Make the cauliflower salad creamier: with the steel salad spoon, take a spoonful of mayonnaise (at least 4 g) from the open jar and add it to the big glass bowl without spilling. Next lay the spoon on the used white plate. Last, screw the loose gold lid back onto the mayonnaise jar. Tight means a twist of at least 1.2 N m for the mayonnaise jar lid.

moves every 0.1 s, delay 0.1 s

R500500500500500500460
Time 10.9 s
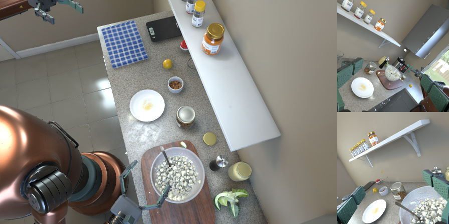C568 R490705274556507582581515443138e391756196 L401671427582507443450462423138e277679411

R504500499500501501460
R509501499499501502460
R521502497498503505460
R533504495497505507460
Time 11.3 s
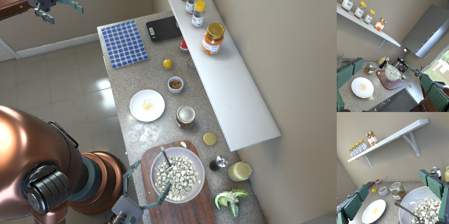C568 R492705273557508582580516443121e392756195 L400672427582507443450462423138e277679411

R546504493496507510465
R555506492495509512500
R561506492495510513500
R564507492494511514500
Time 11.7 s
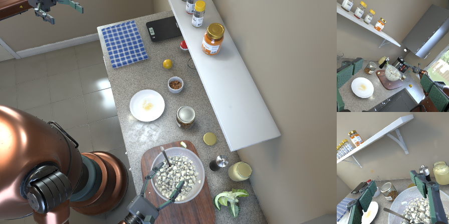C568 R509707271562520576573523435085e406747185 L401672427582507443450462422138e277679411

R564506494494512513500
R564505497492513512500
R563503502491514510500
R563501507490516509500
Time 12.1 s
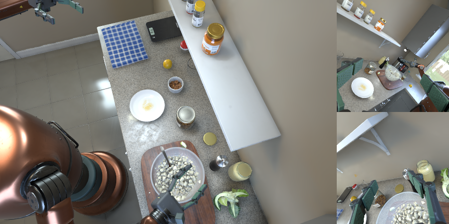C568 R532709269567536565559528424082e429731176 L401672427582507443450462422138e277679411

R561503510489517508500
R558506513488516507500
R553513512488514507500
R548521512488512508500
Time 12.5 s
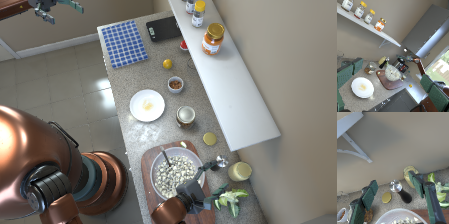C568 R554711273573550547542522412082e453714179 L401672427582507444450462422138e277679411

R542529510488510508500
R537535510488508509500
R534539509488507509500
R534540509489506509500
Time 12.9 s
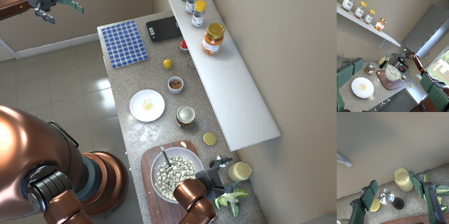C568 R569721277571564530529513405082e471703188 L401672427582507444450462422138e277679411

R532539509489505509500
R528534508491505508500
R521526506492504506500
R514518503495503504500
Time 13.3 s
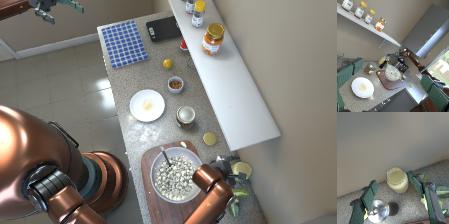C568 R580735280565574517522503402082e483694199 L401672427582507444450461422138e277679411

R508511501497501503500
hold
hold
hold
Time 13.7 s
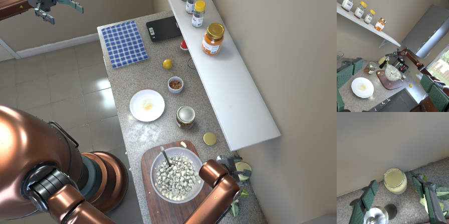C568 R584738281563577513520500402082e487690204 L401672427582507443450462422138e277679411

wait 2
R501502500
R503505501
R506510501
R508514502
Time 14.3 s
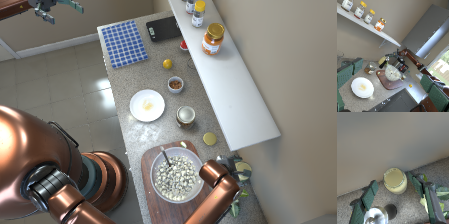C568 R584739281563577513520500402082e487690205 L401672427582507443450462422138e277679411

R510519503
R512521503
R511521503
R510519502
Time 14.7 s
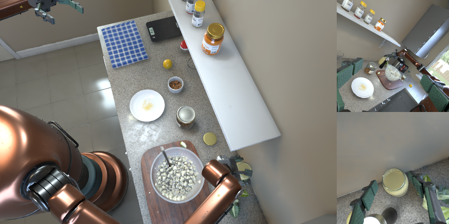C568 R587746282563577513520500402082e489692207 L401672427582507443450462422138e277679411

R507514502
R505509501
hold
hold
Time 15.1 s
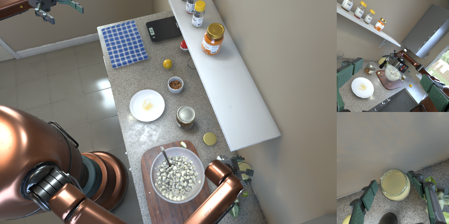C568 R591751282563577513520500402082e490694210 L401672427582507443450462422138e277679411

hold
R500500500500500500460
R500500500500500500460
R500500500500500500460
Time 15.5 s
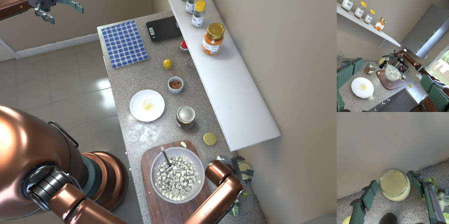C568 R591752282563577513520500402078e490695210 L401672427582507443450462422138e277679411

R499499500500500500460
R499499500500500500460
R499501500500500500460
R500501500500500500490
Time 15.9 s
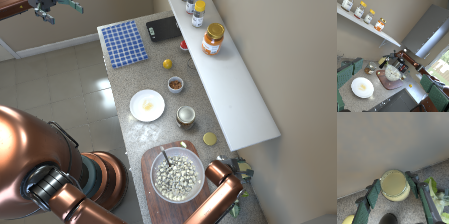C568 R591751282563577513520500402066e490695210 L401672427582507443450462422138e277679411

R500501500500500500490
R499501500499500500490
R498498500
R497494499
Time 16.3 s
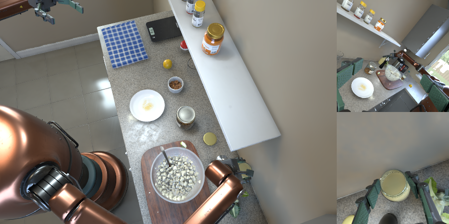C568 R591751282563577513520500402066e490695210 L401672427582507443450462422138e277679411

R495487497
R493480496500500500500
R492473497
R490472497
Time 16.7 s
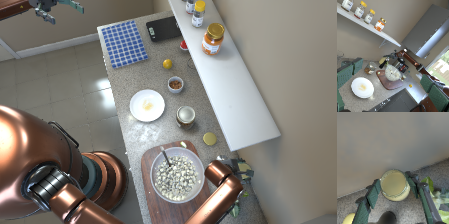C568 R589748281562577513520500402066e489693209 L401672427582507443450461423138e277679411

R492477497
R495483499
R497491499
hold
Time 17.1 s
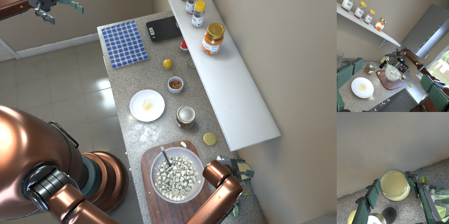C568 R587741280562577513520500402066e488690206 L401672427582507443450461423138e277679411

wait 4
R498497500
hold
hold
hold
R496492497500501499500
R493486494500503499500
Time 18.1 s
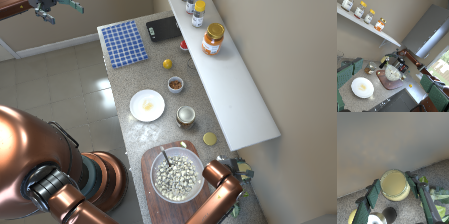C568 R587741280563577513520500402066e488690206 L401672427582507443450461422138e277679411

R486475489500506499500
R481466485500509500500
R475456481500512500500
R472450477500514500500
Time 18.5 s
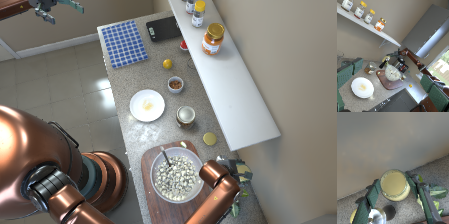C568 R583734277564576509514500401066e486689203 L401672427582507443450461423138e277679411

R469446475500515500500
R469446475500515500500
R468449480500513500500
R467454487500509500500
